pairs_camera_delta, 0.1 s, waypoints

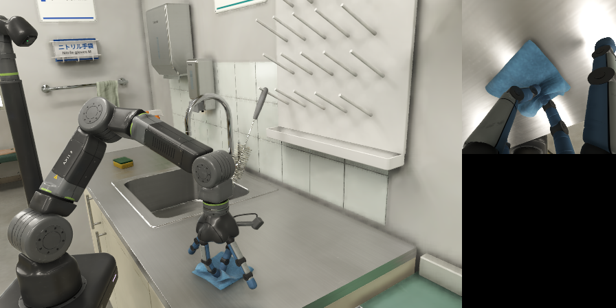R -27 274 862, 4 96 26, -71 21 -67, 0, tips 0 -7 148, 107 0 136, 0 9 149, -106 0 136. Camera 518, -6 -96 -28

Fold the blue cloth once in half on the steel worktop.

position x=+1 y=-13 z=-2 rotation rx=-0.2 ry=-0.1 rz=+0.2 thumb thumb_x=+0 thumb_y=+14 thumb_z=-8 index index_x=-6 index_y=+0 index_z=+4 middle middle_x=+0 middle_y=-22 middle_z=-13 ring ring_x=+5 ring_y=+0 ring_z=+3
